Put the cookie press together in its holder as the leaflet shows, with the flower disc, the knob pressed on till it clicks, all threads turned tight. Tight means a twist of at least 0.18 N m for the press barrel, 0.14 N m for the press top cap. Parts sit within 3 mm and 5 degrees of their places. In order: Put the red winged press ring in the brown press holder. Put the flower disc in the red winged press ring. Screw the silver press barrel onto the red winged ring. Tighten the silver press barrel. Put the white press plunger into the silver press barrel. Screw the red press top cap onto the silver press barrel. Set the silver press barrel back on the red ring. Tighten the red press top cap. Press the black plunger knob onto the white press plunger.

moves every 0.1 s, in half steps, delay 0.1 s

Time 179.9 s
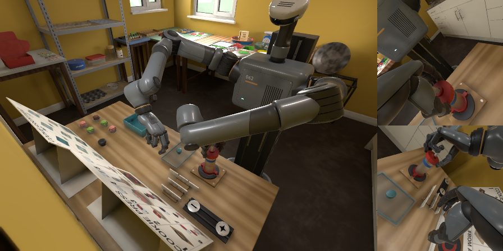C539 R467632378484597481577500436060t517509624i527585625m506585624r487540567e479562480 L525635372500600500417500444050t517486624i527419625m506420625r487460563e584565348

L499500502499578502500r500500497
L499500502499598502500
L499500502498606499500r500499497
L499500502497608501500e490460532
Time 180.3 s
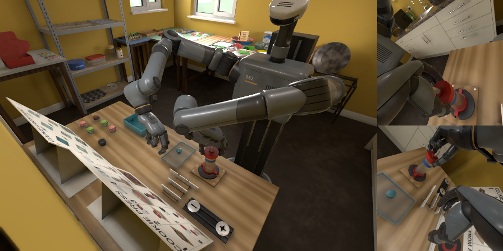C539 R467632378484597481577500436060t517509624i527585625m506585624r487540567e479562480 L524635373500600501400500502050t517486624i527420625m506420625r487460559e579563354

L499500502499608502500
L499500502499608502500r500499499
L499500502499608502500
L499500502499608502500e533454494
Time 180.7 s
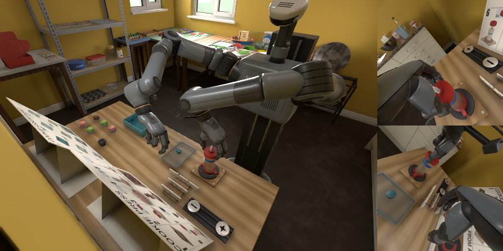C539 R467632378484597481577500436060t517509624i527585625m506585624r487540567e479562480 L524635373500600500432500573050t517486624i527420625m506420625r487458557e579554358

L500500500500606500500
L502502501500606500500
L502502501502608501500
L502500501502608501500e575476462
